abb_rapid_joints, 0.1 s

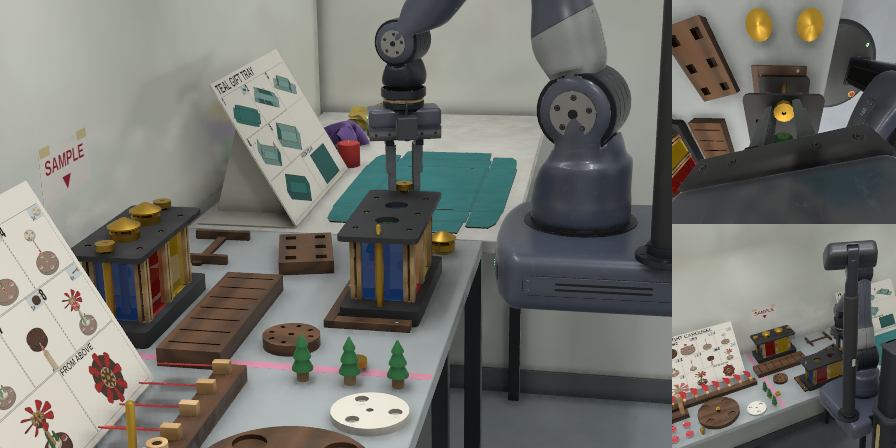R joints 14 18 121 0 41 58, 335 -68 151, 0 0 -100, -95 -30 0, 27. Torso joints 536. Base. Camera 36 1616 620, 23 -93 -30, -97 -23 -3
MoveAbsJ [14.0,17.8,120.9,0.2,41.0,58.2], vmax, fine, tool0;
g_MoveTo 26.5;
Set_torso [535.9];
Set_base [0.0,0.0,0.0];

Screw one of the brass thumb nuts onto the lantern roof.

MoveAbsJ [14.2,18.0,121.0,0.3,40.8,85.9], vmax, fine, tool0;
g_MoveTo 21.2;
Set_base [0.0,0.2,0.0];
